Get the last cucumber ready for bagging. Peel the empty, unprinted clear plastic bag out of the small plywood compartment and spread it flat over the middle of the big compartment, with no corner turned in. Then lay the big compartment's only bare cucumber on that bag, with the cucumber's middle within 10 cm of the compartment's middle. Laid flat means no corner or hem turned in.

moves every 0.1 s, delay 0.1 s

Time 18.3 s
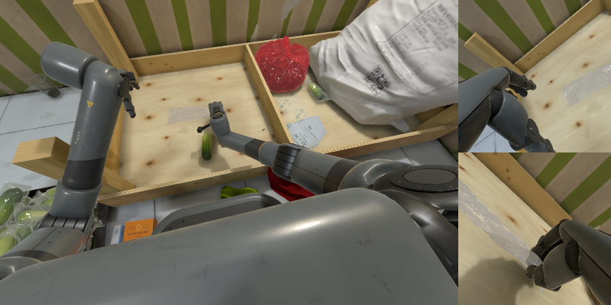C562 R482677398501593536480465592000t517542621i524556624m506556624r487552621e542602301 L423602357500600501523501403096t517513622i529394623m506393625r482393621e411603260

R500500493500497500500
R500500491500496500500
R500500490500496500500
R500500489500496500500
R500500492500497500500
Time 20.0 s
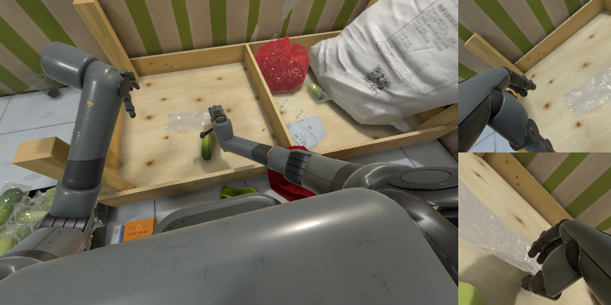C562 R482677392498594535472466590035t517522623i526573625m506573624r485571621e551605298 L423602357500600501523501403096t517513622i529394623m506393625r482393621e411603260

hold
hold
hold
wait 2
R500496499 L504503500500502500500t500495501i499505501m500506500r501506500
R500491498 L509507501500505500500t500489502i499511501m500511500r501511500
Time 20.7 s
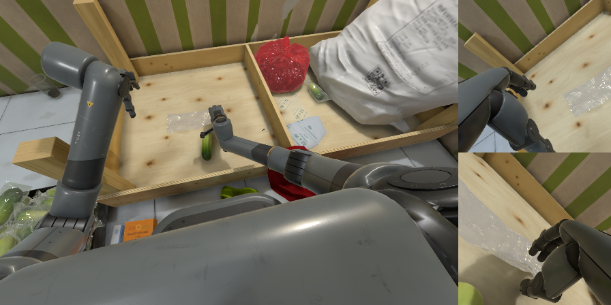C562 R482677392498594535472466590040t517518623i526575625m506575624r485575621e551605298 L423602357500600501522501403096t517513622i529394624m506393625r482393621e411603260

R501482497 L516512503499509499500t500495501i500503501m500502500r501506500
R503474496 L523518504499512499500t500482503i499510502m500506500r501506500
R508466494 L530523504499515499500t500497500i500503500
R514461494e531498498 L534525505498518499500t500490501i500506501m500504500
R524462494499500500500 L535526506498519499500t501481500i499509500m500506500
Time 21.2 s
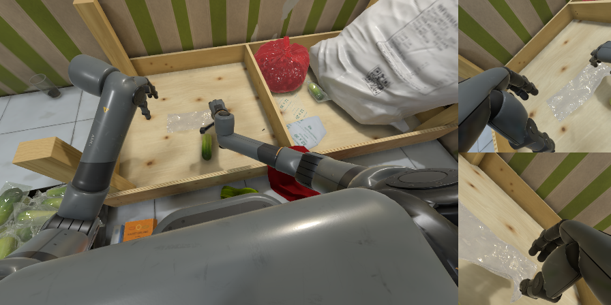C562 R484663390498594535473466590040t517518623i526575625m506575624r485575621e559606297 L435612358501600498501498400076t517498625i528407626m506403625r483404621e413605259

R533465494498501501500 L534526505499519499500t500504499i500499499m500501500
R542469494497501501500 L532526504499518498500t500495500i500503500m500504500
R547472494496501501500e545487491 L529525503499518498500t499514498i501494499m500499500
R549475494496501501500e545483491 L523523502500519498500
R550475494497502501500e544481489 L518521500501519498500
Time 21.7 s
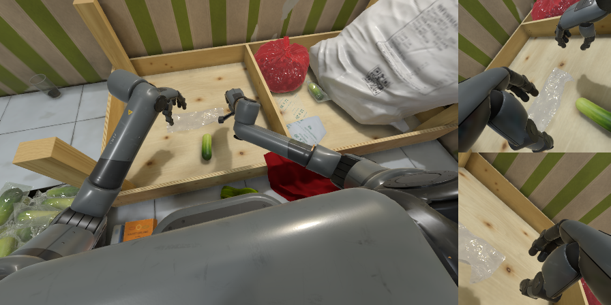C562 R505646386497595531474469592041t517518623i526575625m506575624r485575621e580603293 L452626361502600495466496406072t517495624i528408626m506406625r483404621e416605261

R550474494497502502500 L514520499501518497500
R549474494497501502500 L511519498501518497500
R545477495497501501500 L510518498501518497500
R538481496497501501500 L510518498502518498500
R527486497 L510519498502518498500
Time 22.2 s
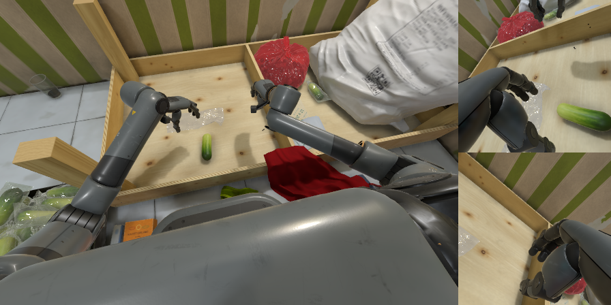C562 R531633383495596526477474594041t517518623i526575625m506575624r485575621e602591286 L460637360504600496435500424079t516501623i528406625m506405625r483404621e415604262

R517491498499501500500 L510519498501519497500
R508496499 L510518498501519497500
L511518498501518498500
L511519498501518498500
L510519498501518497500
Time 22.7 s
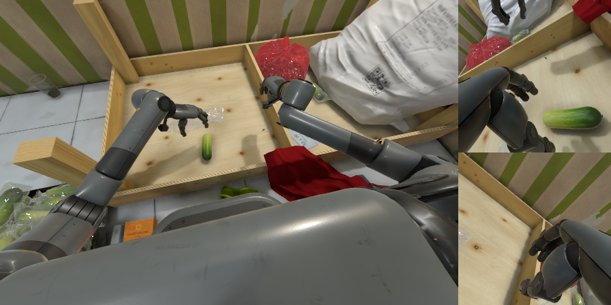C562 R537629382494597524478475594041t517518623i526575625m506575624r485575621e608585283 L466647359507600496413504451080t516501623i528406625m506405625r483404621e415602266

L510518498502518497500
L510518498502518498500
L509516498501517498500
L507514498501514498500
L506510499501510499500
